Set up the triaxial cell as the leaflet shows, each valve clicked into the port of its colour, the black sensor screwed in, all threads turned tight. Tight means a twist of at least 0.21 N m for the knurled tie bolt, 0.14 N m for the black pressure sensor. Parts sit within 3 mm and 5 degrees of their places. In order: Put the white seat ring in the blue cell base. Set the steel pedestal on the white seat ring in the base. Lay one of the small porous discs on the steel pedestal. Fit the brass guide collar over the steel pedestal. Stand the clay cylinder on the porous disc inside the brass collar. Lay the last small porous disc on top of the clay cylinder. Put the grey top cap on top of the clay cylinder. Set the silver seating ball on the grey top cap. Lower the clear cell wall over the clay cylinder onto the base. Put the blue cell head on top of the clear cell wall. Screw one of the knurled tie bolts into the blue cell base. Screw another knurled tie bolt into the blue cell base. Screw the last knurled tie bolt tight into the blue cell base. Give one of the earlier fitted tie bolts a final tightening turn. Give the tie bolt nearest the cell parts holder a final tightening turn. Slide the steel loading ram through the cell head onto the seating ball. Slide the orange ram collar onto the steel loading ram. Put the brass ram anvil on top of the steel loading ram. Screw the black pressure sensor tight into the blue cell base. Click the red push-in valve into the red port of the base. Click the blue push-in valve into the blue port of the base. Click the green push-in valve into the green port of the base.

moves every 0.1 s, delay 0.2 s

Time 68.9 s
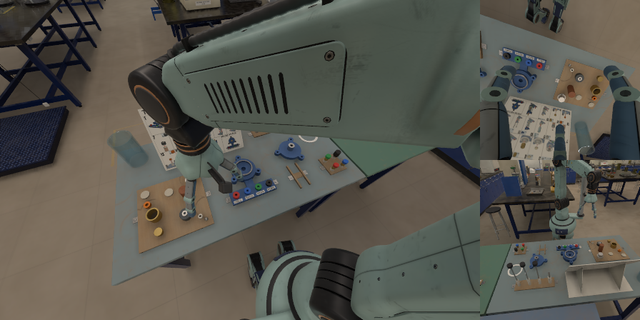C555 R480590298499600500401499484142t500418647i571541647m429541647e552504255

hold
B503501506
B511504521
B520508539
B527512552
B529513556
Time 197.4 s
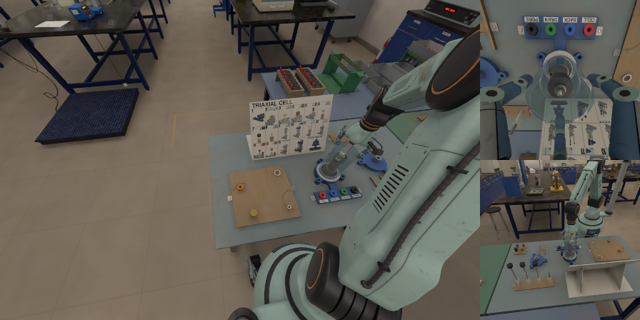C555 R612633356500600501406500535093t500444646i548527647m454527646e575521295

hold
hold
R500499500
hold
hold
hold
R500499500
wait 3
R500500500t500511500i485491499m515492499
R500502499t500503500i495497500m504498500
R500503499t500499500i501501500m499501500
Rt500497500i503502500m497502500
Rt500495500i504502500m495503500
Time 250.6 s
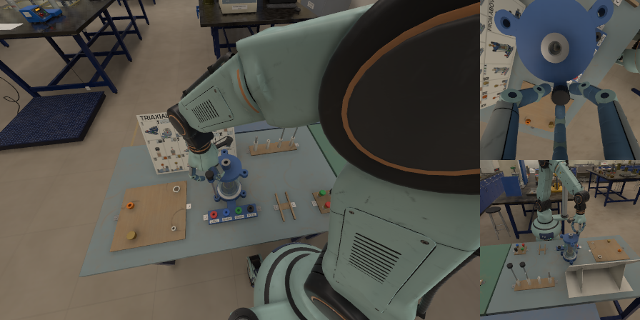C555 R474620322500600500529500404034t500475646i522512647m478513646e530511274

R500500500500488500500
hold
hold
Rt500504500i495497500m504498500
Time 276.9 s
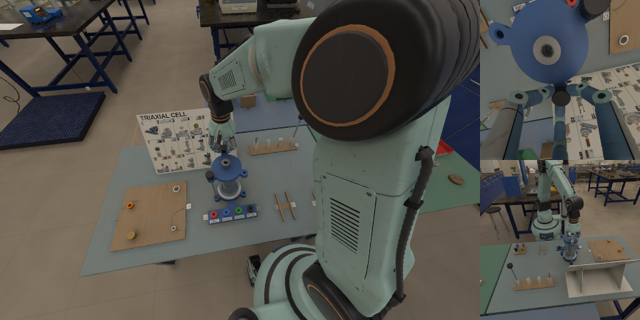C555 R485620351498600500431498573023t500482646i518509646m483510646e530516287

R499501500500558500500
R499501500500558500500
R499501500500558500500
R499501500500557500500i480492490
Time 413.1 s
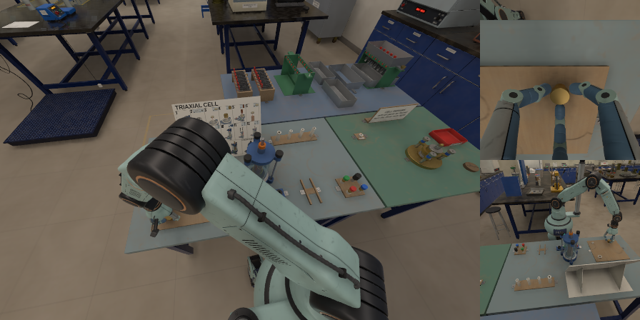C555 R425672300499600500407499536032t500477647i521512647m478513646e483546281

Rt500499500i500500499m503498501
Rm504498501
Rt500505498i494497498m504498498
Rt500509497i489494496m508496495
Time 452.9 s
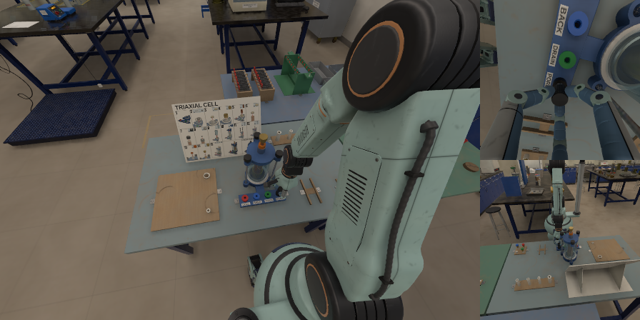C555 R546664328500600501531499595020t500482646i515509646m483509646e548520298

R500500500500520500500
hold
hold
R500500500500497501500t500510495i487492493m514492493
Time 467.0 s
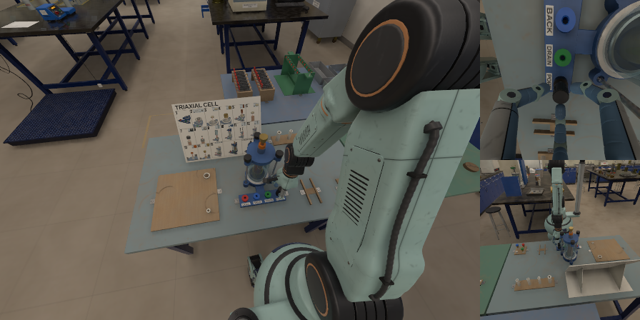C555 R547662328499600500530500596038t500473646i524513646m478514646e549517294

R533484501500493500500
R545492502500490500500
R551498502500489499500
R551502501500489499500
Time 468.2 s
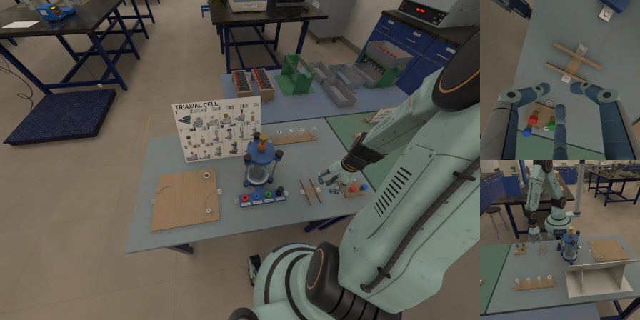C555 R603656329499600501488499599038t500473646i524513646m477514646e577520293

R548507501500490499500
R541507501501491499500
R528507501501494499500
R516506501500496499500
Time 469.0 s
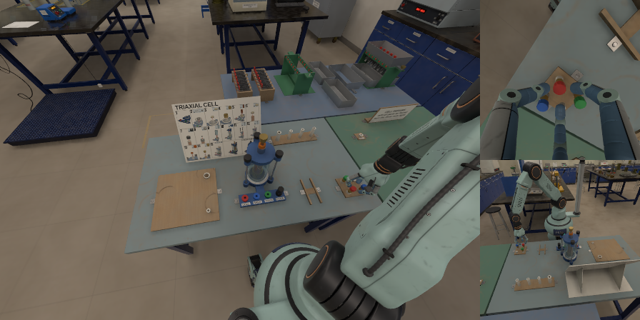C555 R631660330500600501467499594038t500473646i524513646m477514646e592528295

R500502500
R500508500
R500512499
R500514499
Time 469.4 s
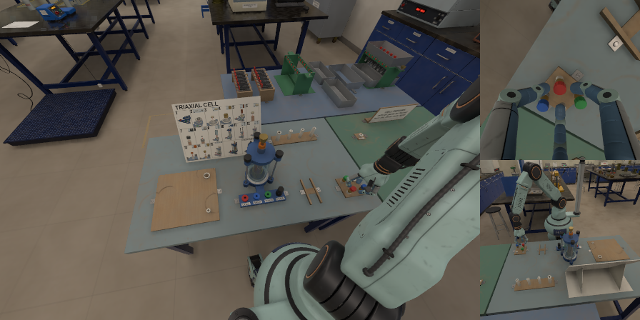C555 R631662330500600501467499595038t500473646i524513646m477514646e592529296

R500511499
R500506500
hold
hold
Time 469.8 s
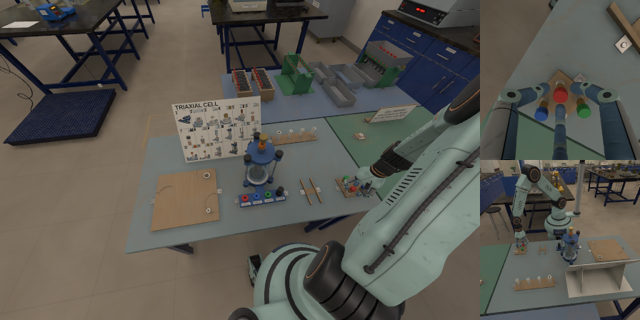C555 R631666330500600501467499595038t500473646i524513646m477514646e594531298

Rt500503500i498499500m502498500
Rt500505500i496498500m503498500
hold
Rt500505500i496498500m503498500
Rt500505500i496498500m503498500
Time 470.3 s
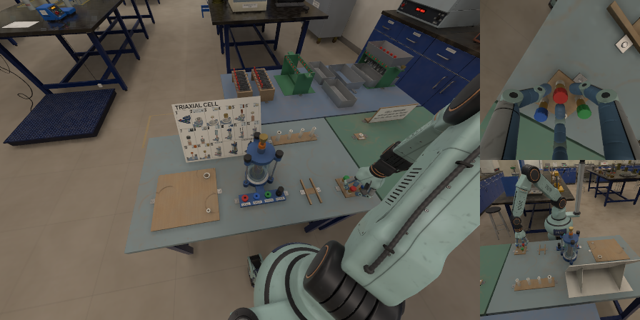C555 R631666330500600501467499595031t500477646i521512646m479512646e594531298

Rt500505500m503498500
Rt500505500i496498500m503498500
Rt500505500i496498500m503498500
Rt500499500i496498500m503498500
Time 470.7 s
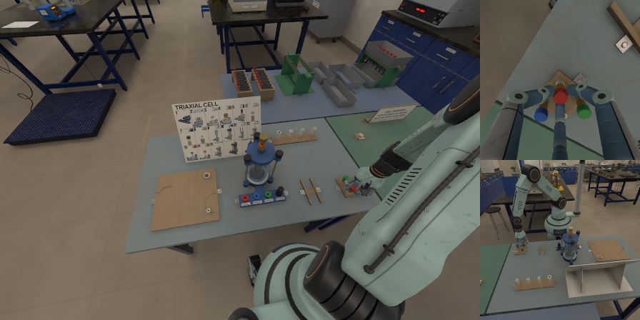C555 R631666330500600501467499595022t500483647i517510646m482510646e594531298

Rt500503498i496498498m504498498
Rt500508496i491495495m509495495
Rt500512495i487493493m513493493
Rt500511495i488493493
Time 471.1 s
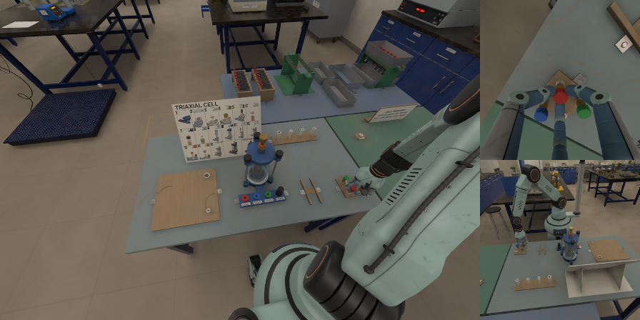C555 R631666330500600501467499595020t500484646i516509646m483509646e594531298

hold
Ri488492493
hold
hold
R500490500
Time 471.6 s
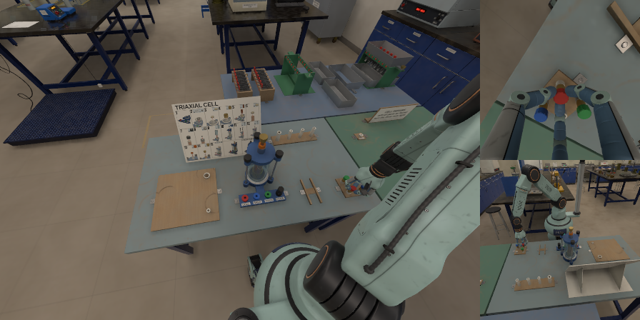C555 R631666330500600501467499595018t500485646i515509646m484509646e594531298

R500479500
R499467500
R496456499
R488451496
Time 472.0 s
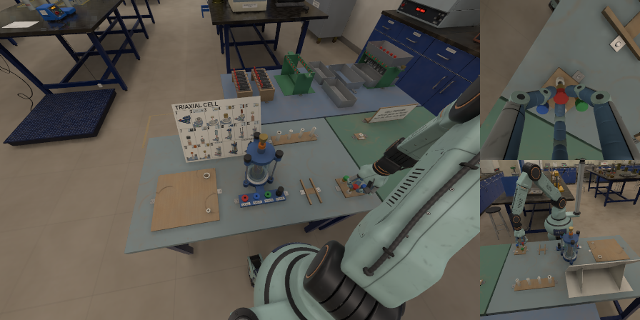C555 R631658330500600501467499595018t500485646i515509646m484509646e590526294

R479454492
R468465488
R458475485
R452486482
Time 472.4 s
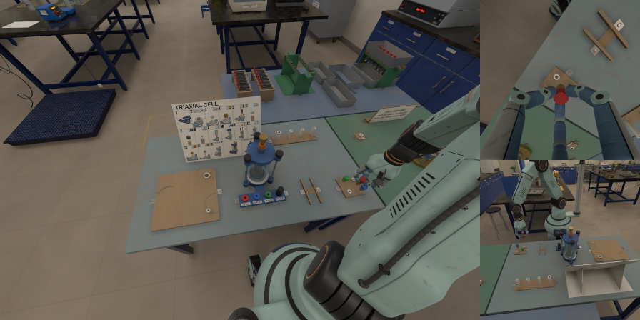C555 R622639326501600502467499595018t500485646i515509646m484509646e577515283

R449494482
R448499482
R448500483
R448501484
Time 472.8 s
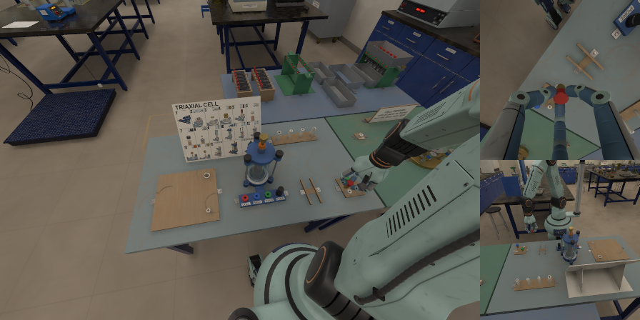C555 R600635319501600502467499595018t500485646i515509646m484509646e563508272

R448501487
R447500490
R446500493
R447500496
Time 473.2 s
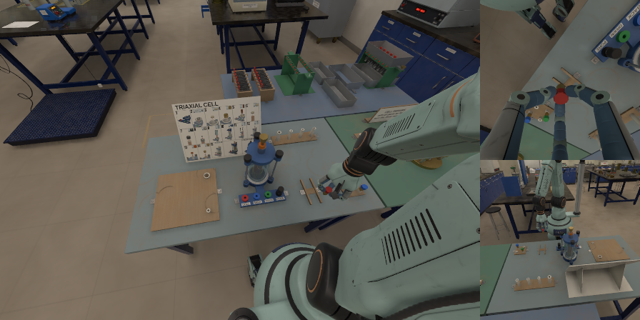C555 R577635313501600501467499595018t500485646i515509646m484509646e554505262

R447500499
R446500502
R445501505
R447501508
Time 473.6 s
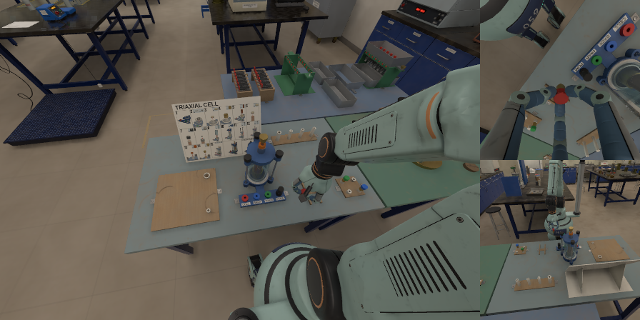C555 R554635312501600501467499595018t500485646i515509646m484509646e551504257

R446500511
R446501512
R446504511
R448511511
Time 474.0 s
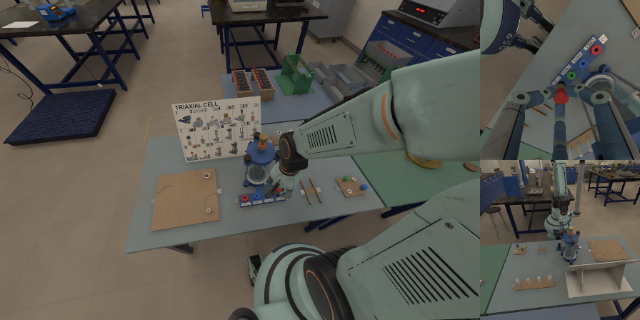C555 R531635315501600501468499595018t500485646i515509646m484509646e548505263

R451520511
R461532509499500501500
R473540507
R485538504
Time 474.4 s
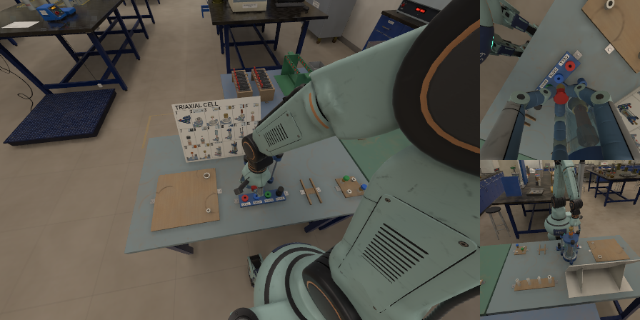C555 R511643319500600500468500595018t500485646i515509646m484509646e538510277

R494529501
R499519500
R500510500
R500505500
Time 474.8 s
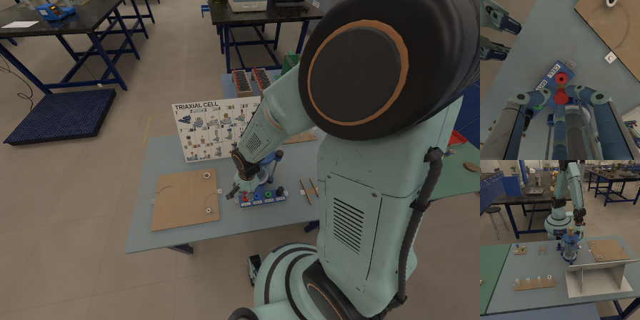C555 R506656320500600500468500595018t500485646i515509646m484509646e530516288

hold
hold
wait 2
R500502500
R499503499
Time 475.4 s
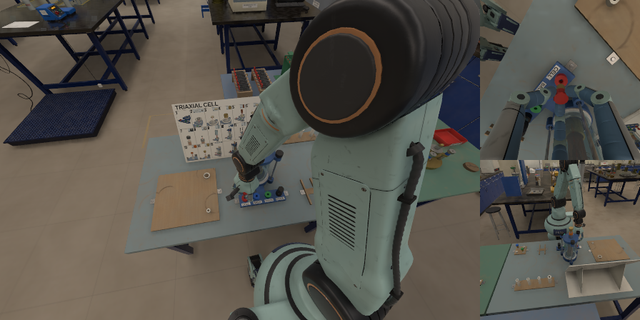C555 R506658320499600500468500595018t500485646i515509646m484509646e530517289

R498503499
R499504499
R500505500
R500505500
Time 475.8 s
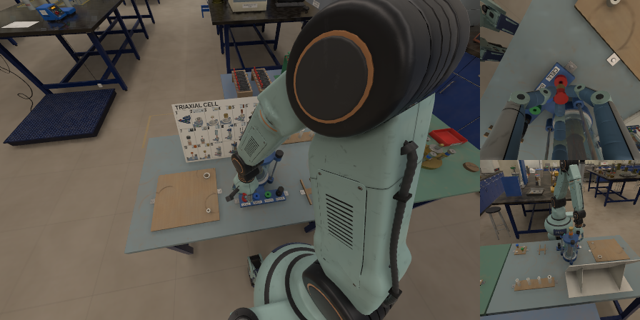C555 R506659320499600500468500595018t500485646i515509646m484509646e529518290

R500504500
R500505500
R500505500
R500504500
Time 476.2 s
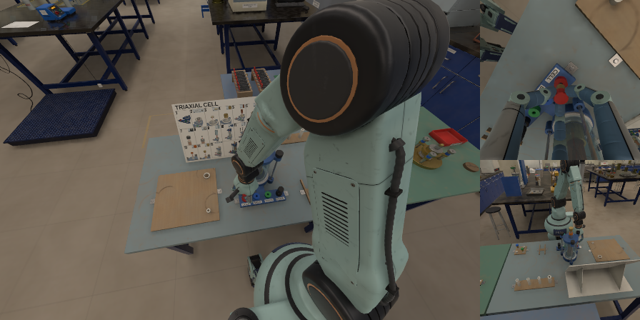C555 R506662320499600500467500595018t500485646i515509646m484509646e528519292

hold
hold
Rt500513494i485490491m516491491
Rt500523486i473483480m528484480
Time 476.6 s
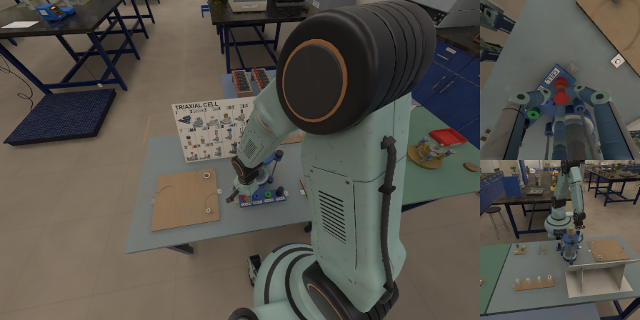C555 R506663320499600500468500595018t500485646i515509646m484509646e527520293

R500502500t500530479i464479468m536479469
R500504500t500530479i464479468m536479469
R500505500
R500506500
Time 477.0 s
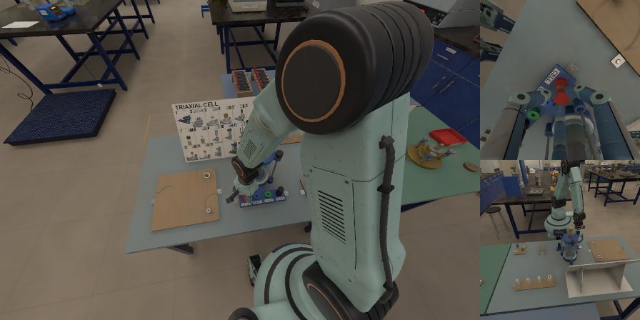C555 R506663320499600500468499595016t500486645i515509645m485509645e527520293

R500507500
R500507500
R500508500
R500509500
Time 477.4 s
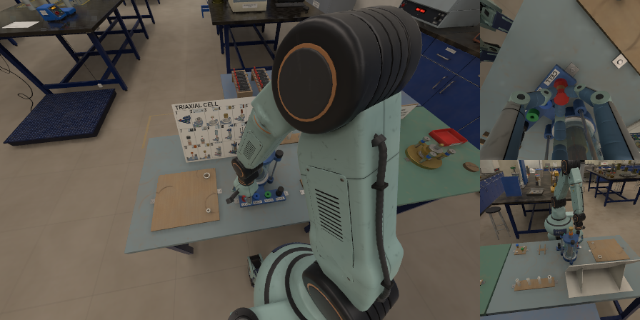C555 R506665320499600501468499595016t500487645i515509645m485509645e526521295

R500508500
R499509500
R499509500
hold
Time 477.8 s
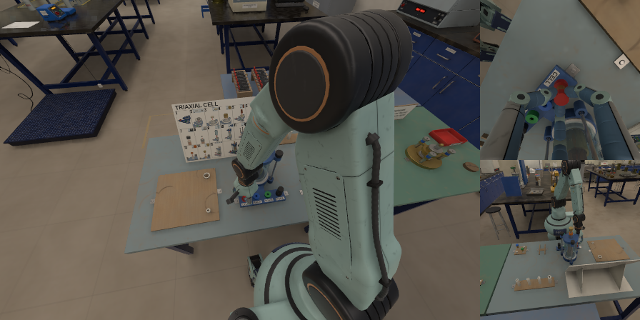C555 R506666321499600501468499595016t500487645i514509644m484509644e525522296

hold
R499506500
R499503500
R499500500
R499498500
hold
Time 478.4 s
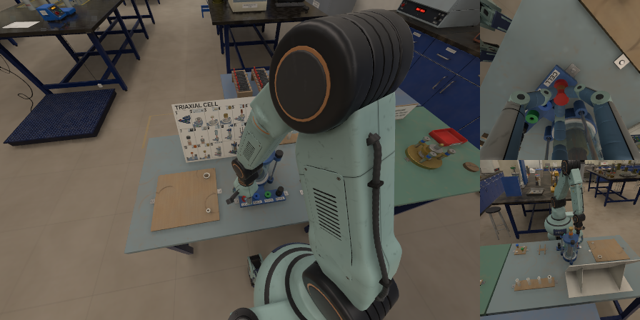C555 R506665320499600500468500595016t500487645i514509645m484509645e526522295

hold
Rt500523486i471483479m529483479
Rt500508496i489494495m511494495
Rt500499500i501500500m499500500
R500499499t500497500i502501500m498501500
Rt500496500i504502500m497502500
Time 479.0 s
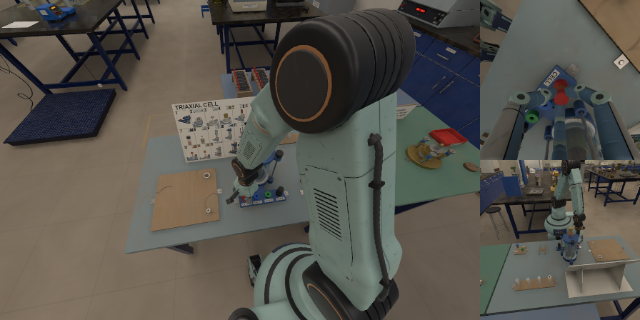C555 R506665320500600500468500595018t500485645i515509646m483509645e526522295

Rt500490500i507504500m493504500
R500500500m493505501
Rt500494501i504502501m497502501
hold
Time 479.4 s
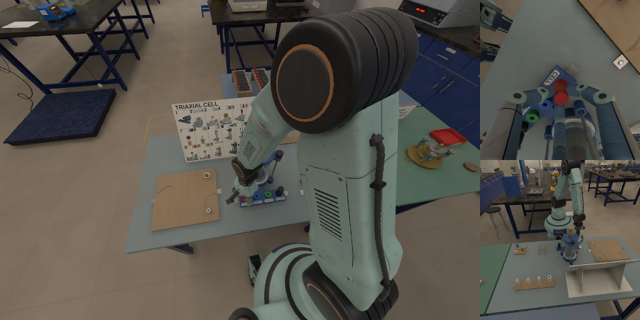C555 R506665320499600500468500595032t500477646i520512646m478512646e526521294

hold
Rt500499500
hold
R500498500
R500491500
R500481500
R500467499
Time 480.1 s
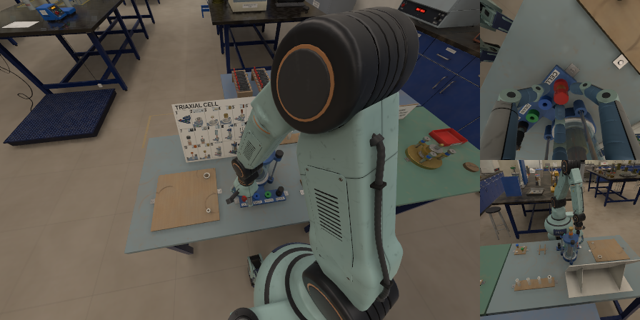C555 R506664320499600500468500595038t500473646i523514647m476514647e527520293

R501456499
R503450500
R507448501
R518454502500500500500
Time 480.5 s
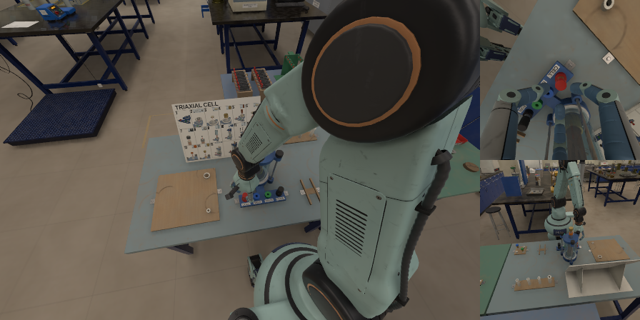C555 R506648320499600501467499595038t500473646i523514647m476513647e536511279

R530463503
R542479504
R550494505
R552506505
